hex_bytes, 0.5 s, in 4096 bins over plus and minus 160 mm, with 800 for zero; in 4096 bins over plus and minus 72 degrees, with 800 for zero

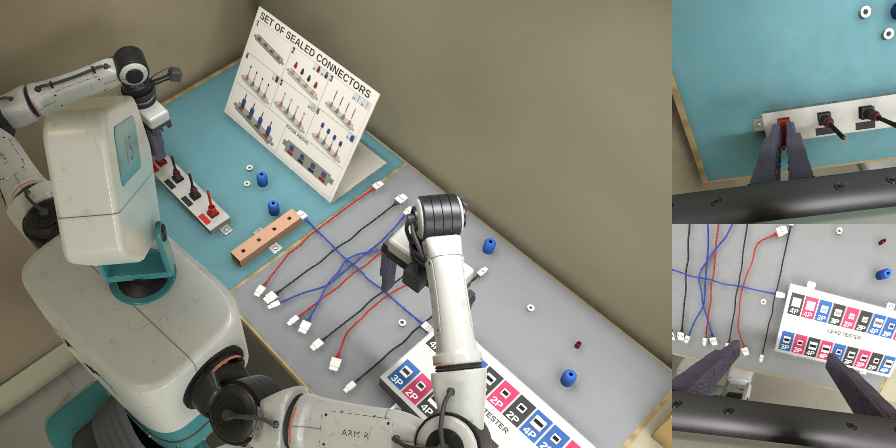R 140 1043 580, 0 100 0, 74 0 -67, 128. L -409 1221 1087, 0 100 0, 67 0 -74, 9. Base. Camera 1278, 0 81 59, 100 0 0

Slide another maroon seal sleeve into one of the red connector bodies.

8008008008008008000007FD8007C2800800800D81800800800
